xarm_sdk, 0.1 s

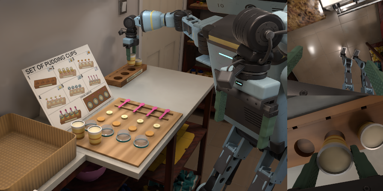R 123 -820 975, -2 -1 -100, -86 -51 2, 54. L 507 362 1225, 0 0 -100, 0 -100 0, 110. Base. Camera 970 736 1560, -47 -77 -43, -86 51 2
right.set_servo_cartesian([122.6, -820.2, 974.9, 178.8, 0.4, -59.1])
right.set_gripper_position(414)
left.set_servo_cartesian([507.0, 361.9, 1224.6, -179.8, 0.1, 0.1])
left.set_gripper_position(850)
base.move(0.0, 0.0, 0.0)

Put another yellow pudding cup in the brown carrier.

right.set_servo_cartesian([122.4, -819.5, 973.2, 178.8, 0.4, -59.2])
right.set_gripper_position(369)
left.set_servo_cartesian([507.0, 362.1, 1224.6, -179.8, 0.1, 0.1])
base.move(-0.1, 0.0, 0.0)
